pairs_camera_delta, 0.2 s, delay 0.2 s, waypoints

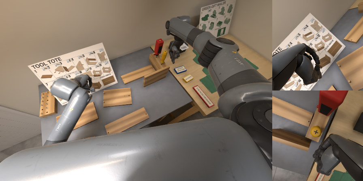R 265 -201 714, 12 99 7, -9 -6 99, 0, tips 23 44 80, 24 47 124, 6 44 75, -13 40 67. L -275 -18 612, -3 43 90, 17 89 -42, 0, tips 17 -35 107, 25 -54 109, 6 -45 64, -14 -43 56. Base. Head -9 62. Camera 698, 0 -46 -89

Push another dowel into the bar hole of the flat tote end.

R: position x=+0 y=+0 z=+1 rotation rx=+0.1 ry=-0.3 rz=+0.0 thumb thumb_x=+2 thumb_y=-1 thumb_z=-1 index index_x=+0 index_y=+0 index_z=+0 middle middle_x=+0 middle_y=+0 middle_z=+0 ring ring_x=+0 ring_y=+0 ring_z=+0 | L: position x=+80 y=-4 z=+6 rotation rx=-0.1 ry=+6.1 rz=+11.1 thumb thumb_x=+2 thumb_y=-7 thumb_z=-2 index index_x=+0 index_y=+7 index_z=-4 middle middle_x=+0 middle_y=+0 middle_z=+1 ring ring_x=+0 ring_y=+0 ring_z=+0 | base forward=+0 left=+0 turn_left=+0.0 | head pan=+0.0 tilt=-0.2
